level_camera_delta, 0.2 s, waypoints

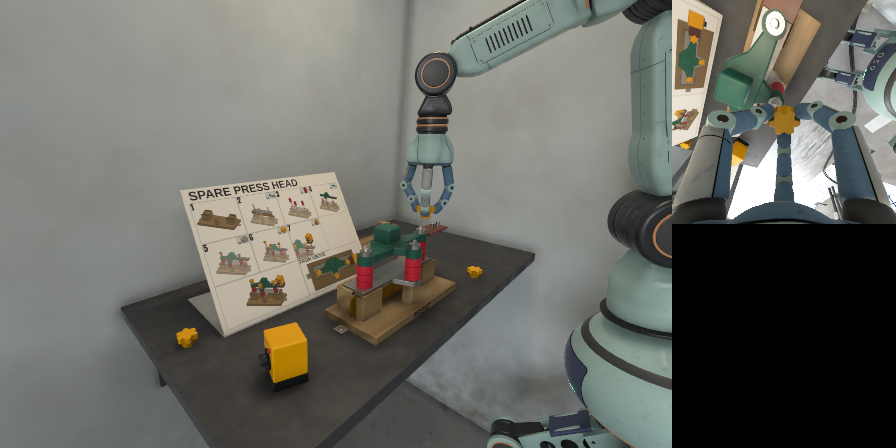R 187 162 663, 1 100 0, 67 -1 -74, 27, tips 0 -21 146, 18 11 146, -19 11 146. Base. Camera 391, 0 29 96, 100 -1 0

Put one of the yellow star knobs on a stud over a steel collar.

R484501493500472500485t500525486i467480475m533481477 B500500500
